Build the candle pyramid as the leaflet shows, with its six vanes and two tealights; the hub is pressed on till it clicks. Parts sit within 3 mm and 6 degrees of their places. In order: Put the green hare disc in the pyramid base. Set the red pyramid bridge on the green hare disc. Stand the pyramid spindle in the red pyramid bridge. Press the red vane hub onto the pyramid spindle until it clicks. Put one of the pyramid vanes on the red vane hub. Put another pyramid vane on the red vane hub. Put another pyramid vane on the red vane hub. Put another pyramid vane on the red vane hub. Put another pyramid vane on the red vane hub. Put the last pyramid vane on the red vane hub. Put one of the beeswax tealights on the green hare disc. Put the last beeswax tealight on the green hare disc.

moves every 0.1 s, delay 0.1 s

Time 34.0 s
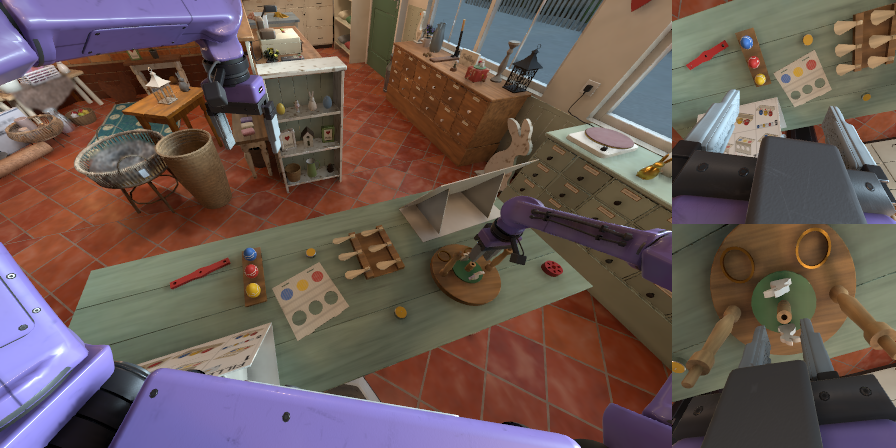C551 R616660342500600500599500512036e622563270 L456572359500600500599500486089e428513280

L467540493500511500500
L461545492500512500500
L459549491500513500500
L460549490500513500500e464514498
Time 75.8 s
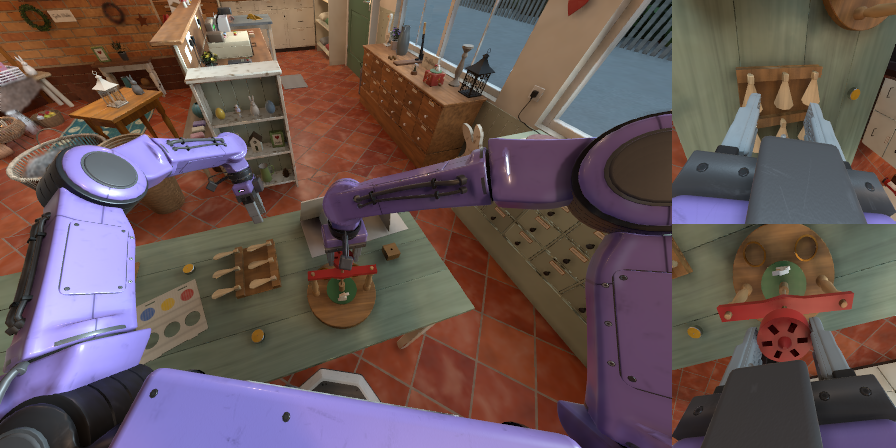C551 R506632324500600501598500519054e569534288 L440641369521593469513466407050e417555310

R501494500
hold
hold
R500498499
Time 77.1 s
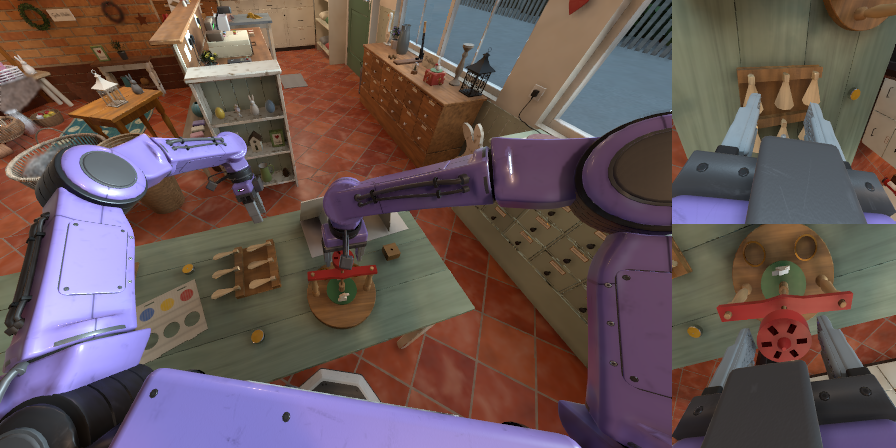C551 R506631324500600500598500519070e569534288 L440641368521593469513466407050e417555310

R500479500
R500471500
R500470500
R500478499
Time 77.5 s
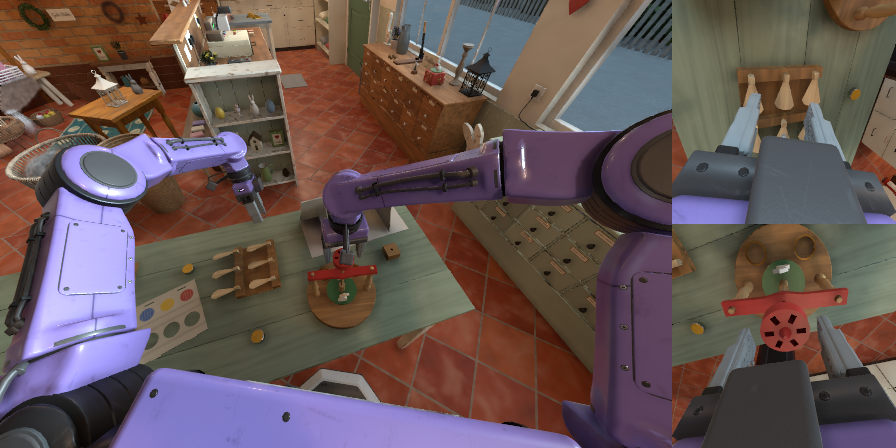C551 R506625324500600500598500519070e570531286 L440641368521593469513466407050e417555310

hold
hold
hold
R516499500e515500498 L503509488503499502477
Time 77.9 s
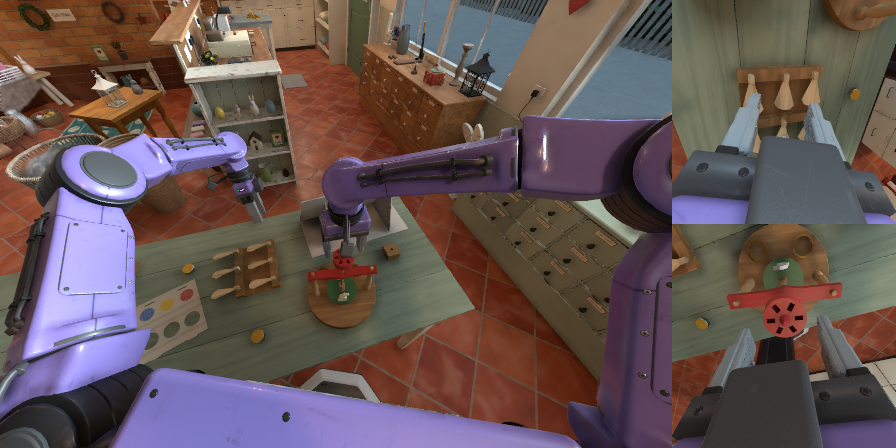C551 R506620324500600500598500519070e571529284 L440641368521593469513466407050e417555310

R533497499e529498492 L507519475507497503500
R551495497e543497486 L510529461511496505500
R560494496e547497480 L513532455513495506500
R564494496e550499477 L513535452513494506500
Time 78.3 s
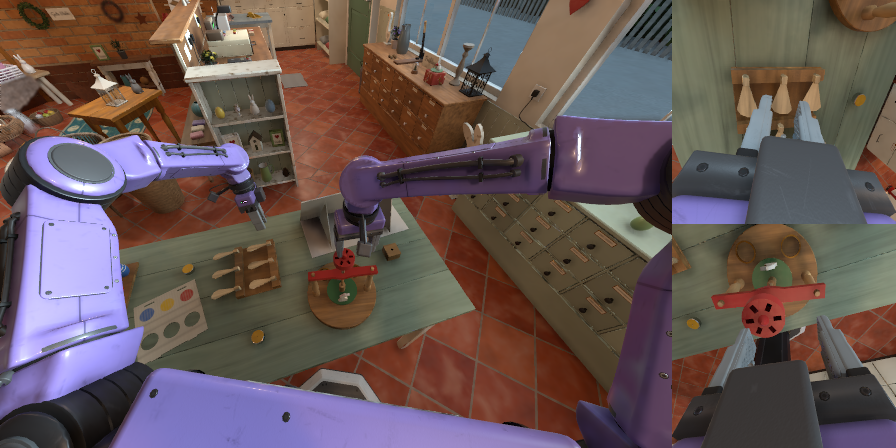C551 R518619323500600500598500519070e584528279 L442649359517596478518475405027e412546304

R564495497e549502475 L513537453513494506500
R564496498e547505473 L512539454512494506500
R564498498e545508471 L511539458511495506500
R564500497e542511470 L509536467509496505500
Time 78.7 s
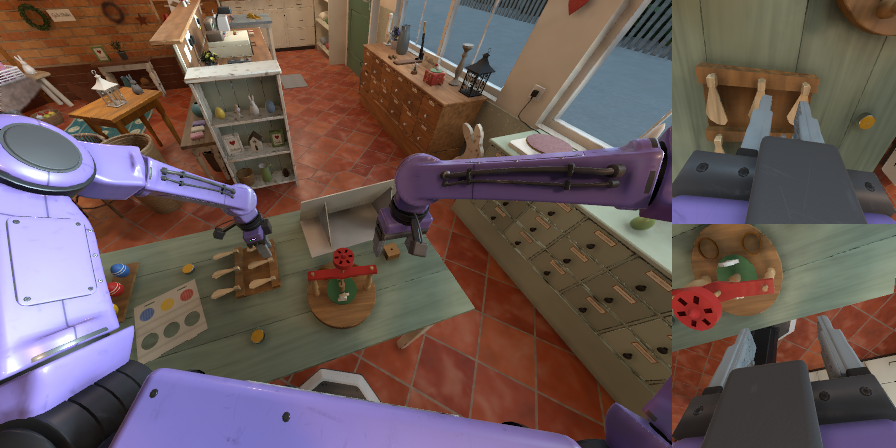C551 R541617322499600500598501519070e602529270 L447662342510599495526492404027e418539303

R562502497e539513471 L506530478506498503500
R553507498e531514477 L503519489503499501500
R540510499e523513484
R523509499 L499503500
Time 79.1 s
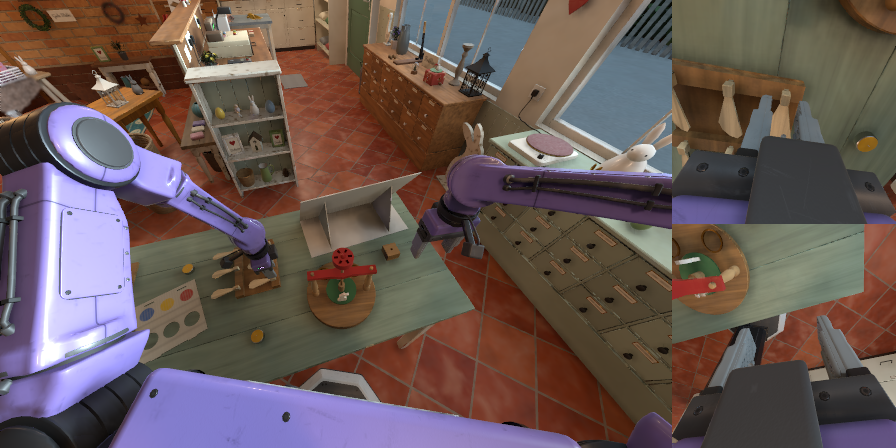C551 R560617322499600500598501519070e612533262 L448672335507600502529500404027e426540307

L499501500
hold
hold
L501509500
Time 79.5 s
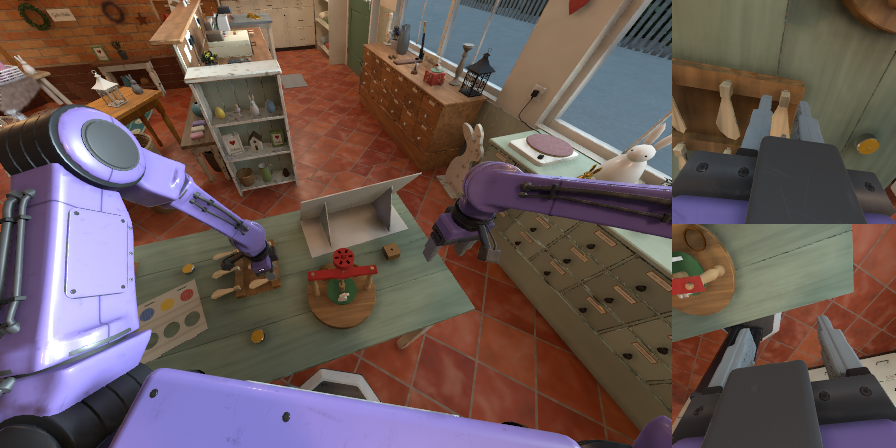C551 R566620321500600500598500519070e616536260 L448673335507600502529500404027e427540307

L502518499
L502523499
L501519499
L500512500
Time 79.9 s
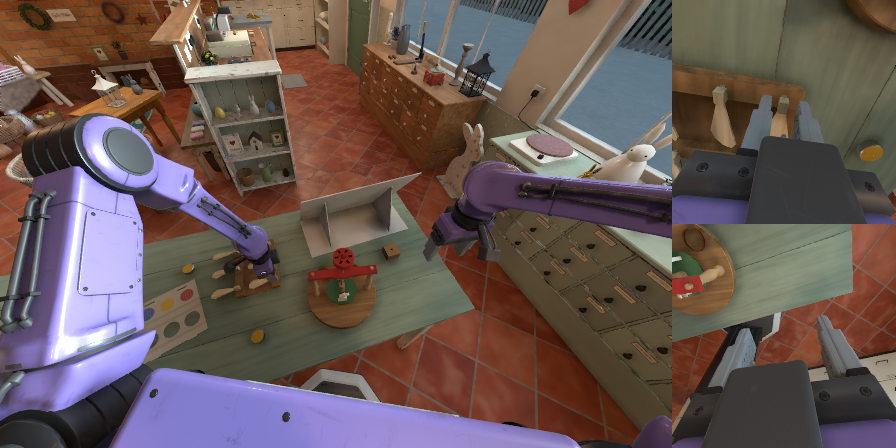C551 R566620321500600500598500519070e615535260 L449679334507600502529500404027e429545310

hold
hold
L500499500501499500473
hold
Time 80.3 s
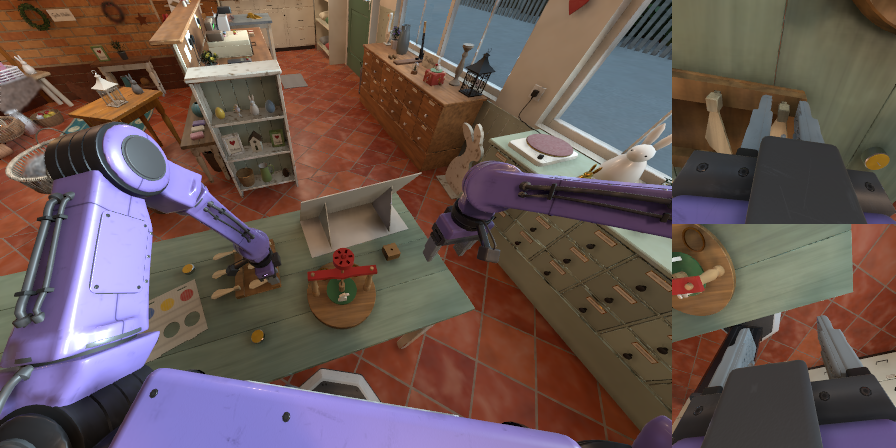C551 R566620321500600500598500519070e615535260 L449681334507600502529500404026e430546310

hold
hold
R500500500
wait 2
L500488500
L502476500
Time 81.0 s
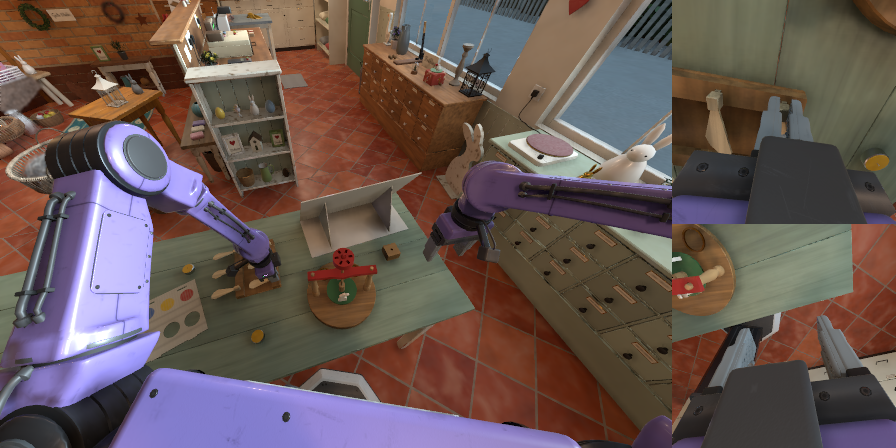C551 R566620321500600500598500519070e615535260 L449681334507600503530500405011e430546310

L509461499500501501500
L519454499499502501500
L529449498499503502500
L536448498499504502500
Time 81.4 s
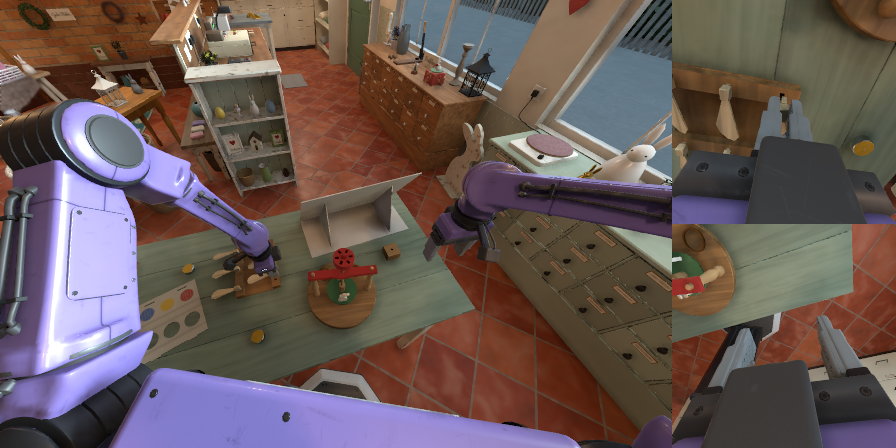C551 R566620321500600500598500519070e616535260 L452669334507600503529501404011e430537305

L540449497499504502500
L541450497499504501500
L542451497499504501500
L542451497499504501500
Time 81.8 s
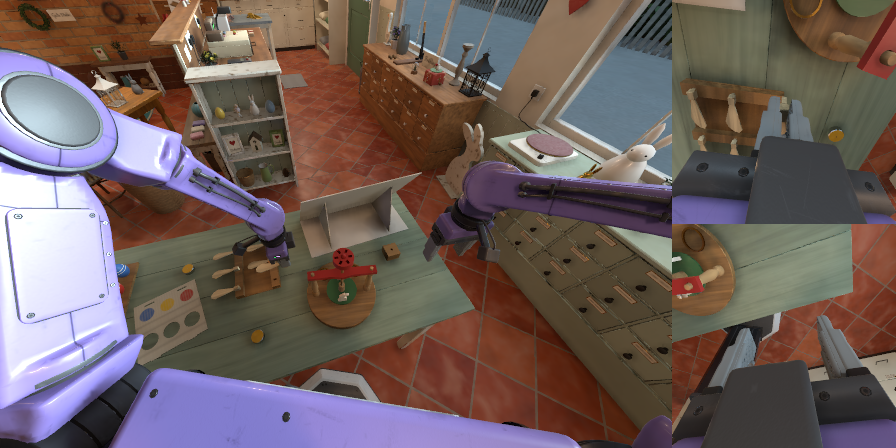C551 R566620321500600500598500519070e615535260 L465650333504600502525501403011e435525297

L543451498499504501500
L544451498499505501500
L545452498499505501500
L545453497499504502500
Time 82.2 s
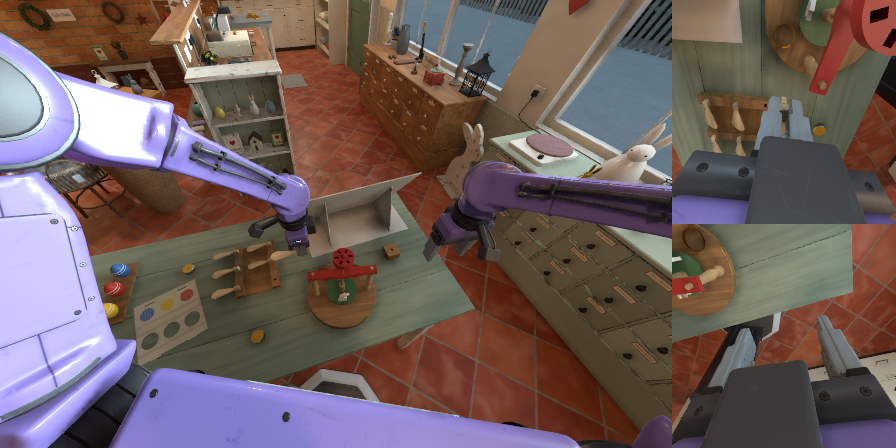C551 R566620321500600500598500519070e615535260 L482630333503600501519501402011e440516287

L545455497499504502500
L543459497499504501500
L536474498499504501500
L527489499
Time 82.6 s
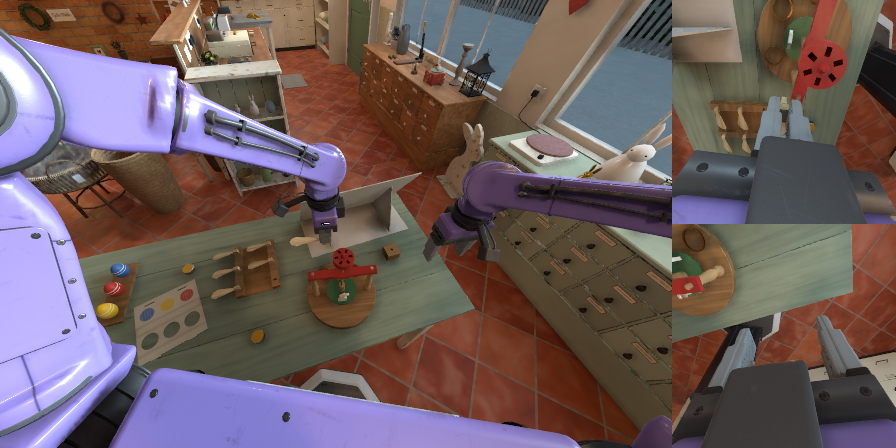C551 R566620321500600500598500519070e615535260 L498614332500600500514500401011e446514284

L515500499
hold
hold
hold
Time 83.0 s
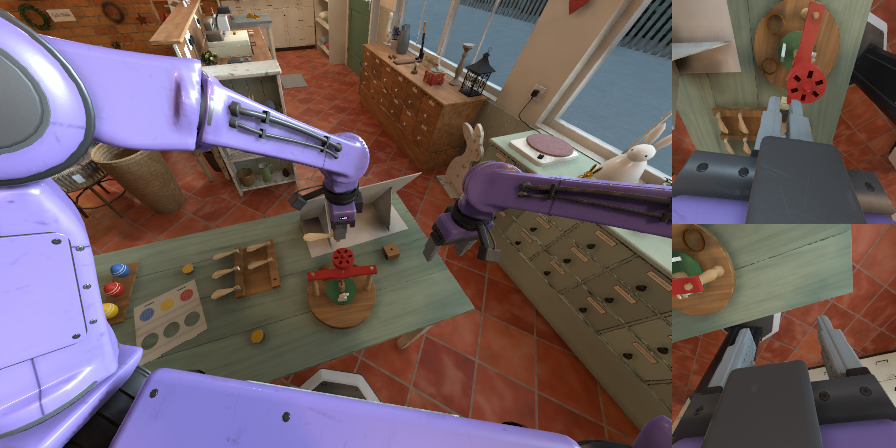C551 R566620321500600500598500519070e615535260 L504613331500600500513500401011e449515284

hold
hold
L498502491
L497505483
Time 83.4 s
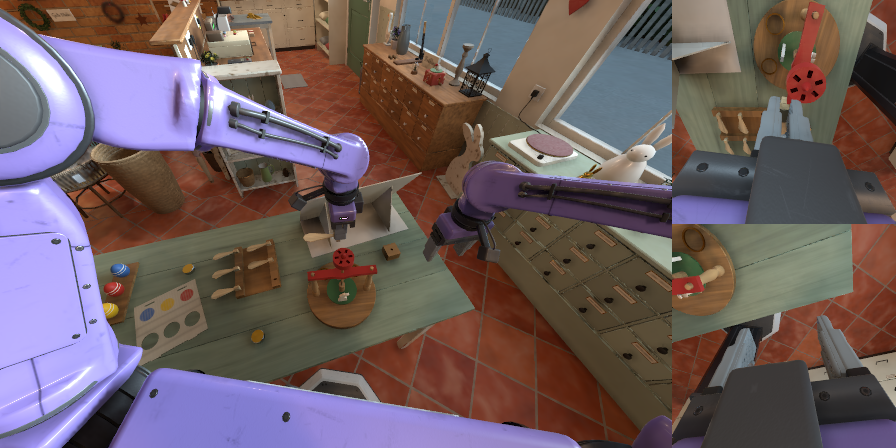C551 R566620321500600500598500519070e615535260 L504613331500600500512500401011e449515284

L497507479
L497507482
L498507488
L499509494
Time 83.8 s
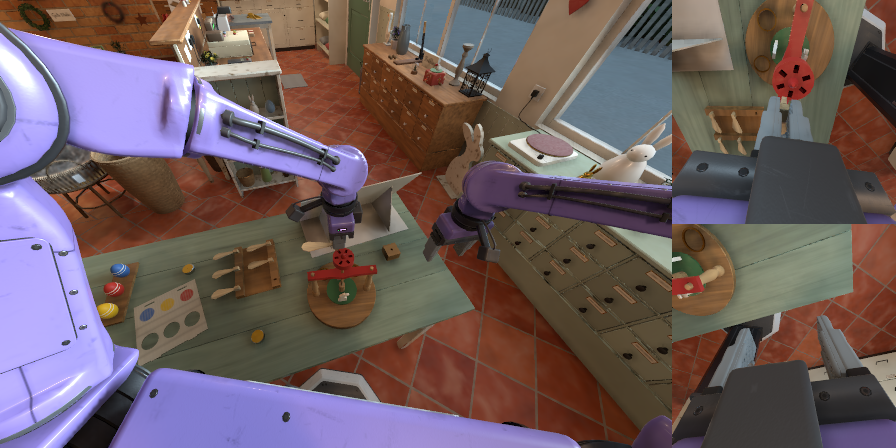C551 R566620321500600500598500519070e615535260 L502616325500600500512500401011e449513282

L499510497
L500510499
L500508500
L500507500
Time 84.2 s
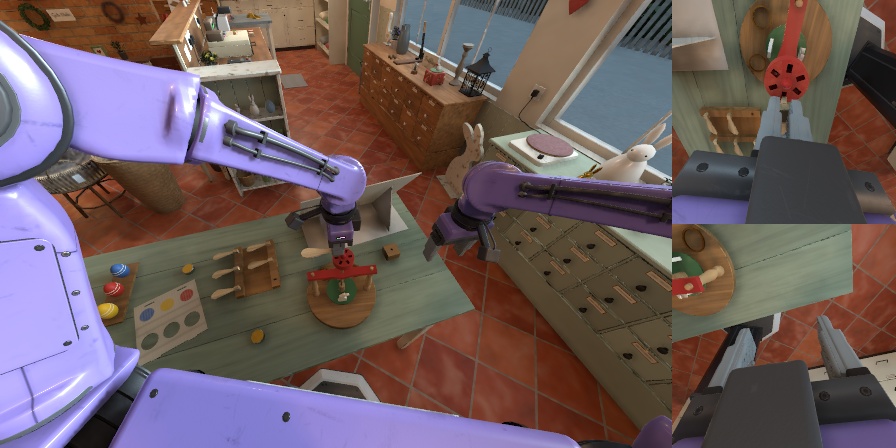C551 R566620321500600500598500519070e615535260 L502619323500600500513500401011e450514282

L500506500
L500506500
L500507500
L500508500
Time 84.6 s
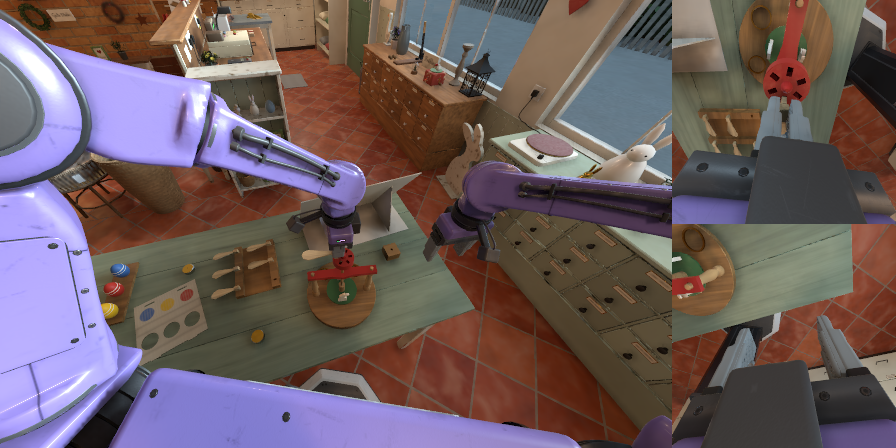C551 R566620321500600500598500519070e615535260 L502622323500600500513500401011e451514283

L500508499
L500506500
L499504500
hold
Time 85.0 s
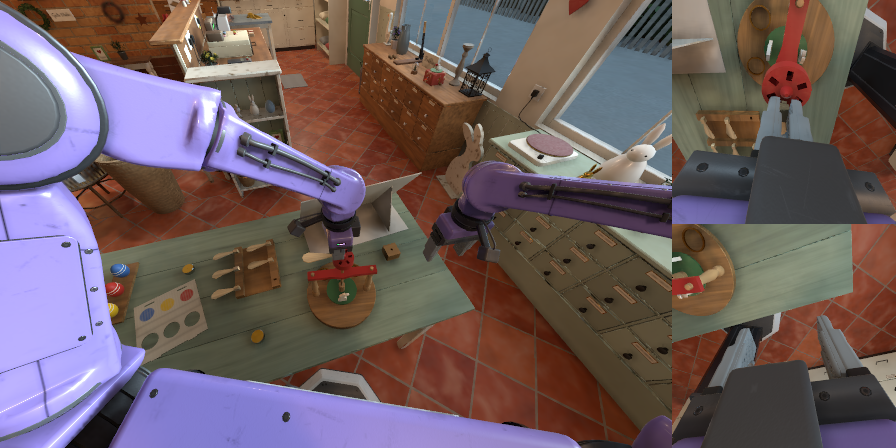C551 R566620321500600500598500519070e615535260 L502624323500600500512500401011e452515284

hold
hold
L500499500500500499510
L500499500500500499508
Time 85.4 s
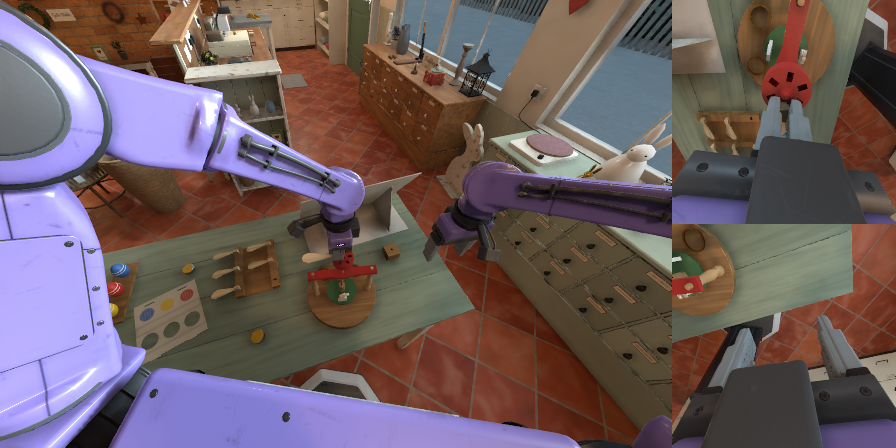C551 R566620321500600500598500519070e615535260 L502625323500600500512500401011e452515284

L500500500
hold
L500499500
L500493500
L500486500
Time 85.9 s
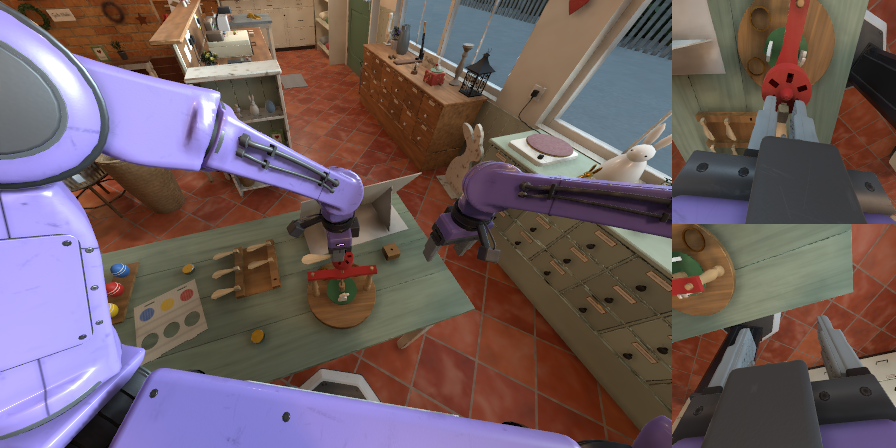C551 R566620321500600500598500519070e615535260 L502624323501600500512500401019e451515284

L500481499e491495494
L500480499e491495494
L500486499e494497496
Le498499498
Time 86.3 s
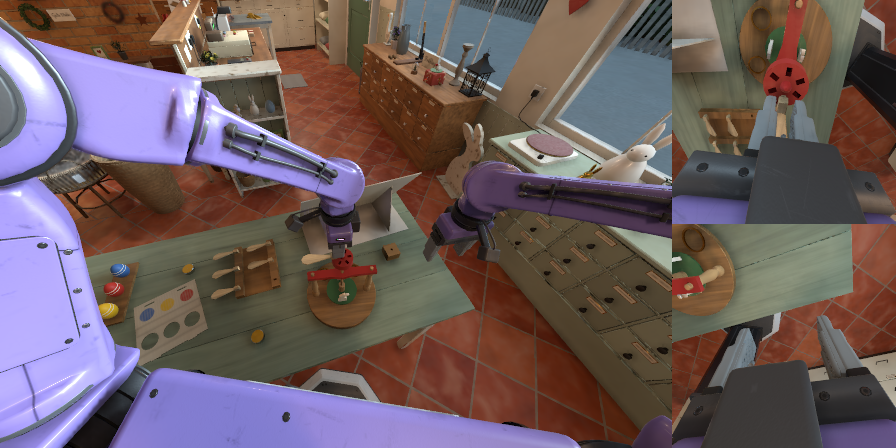C551 R566620321500600500598500519070e615535260 L502618323501600500512500401019e448513282

hold
hold
L488492506500499500508
L475486512500498500500
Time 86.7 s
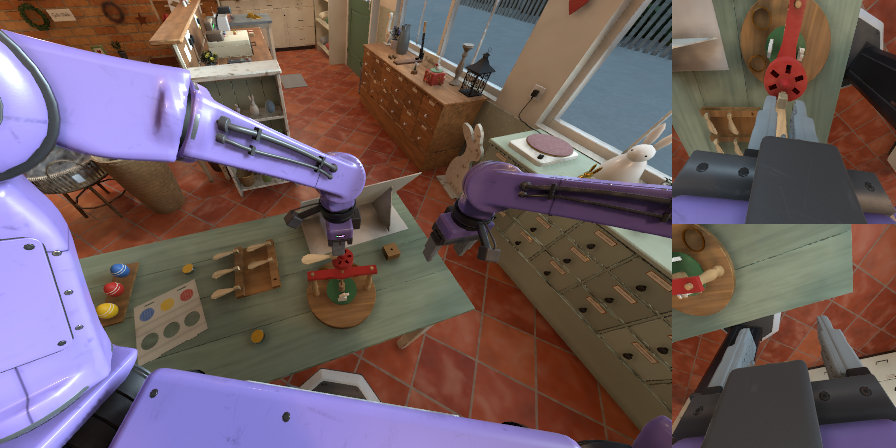C551 R566620321500600500598500519070e615535260 L502617323501600500512500401019e448513282

L458490520501496499500
L448502525501496498500
L444515527500495498500
L444522528500495499500
